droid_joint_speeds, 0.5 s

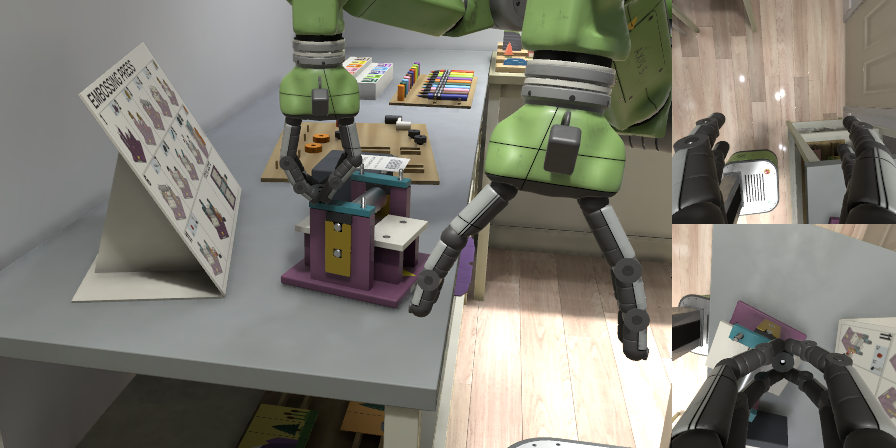R joints -50 69 -6 41 133 130 167, 482 289 936, 0 0 -100, 96 27 0, 0, tips 19 -6 145, 18 7 146, -18 6 145, -18 -7 145. L joints 69 -14 83 58 122 145 -131, 246 629 969, 8 23 -97, 99 -7 7, 126, tips 18 74 147, 18 -74 147, -18 -74 147, -18 74 147. Torso joints 671. Base. Camera 276 1134 1229, 20 -91 -36, -98 -22 0

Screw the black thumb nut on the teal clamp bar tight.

[0.00, -0.03, 0.06, -0.03, 0.00, 0.00, -0.79, 0.93, 0.000, -0.004, 0.002, 0.000, 0.006, 0.002, 0.000, 0.007, 0.002, 0.000, -0.009, 0.002, 0.00, 0.00, 0.00, 0.00, 0.00, 0.00, 0.00, 0.00, 0.000, 0.000, 0.000, 0.000, 0.000, 0.000, 0.000, 0.000, 0.000, 0.000, 0.000, 0.000, 0.000, 0.000, 0.000, 0.000]
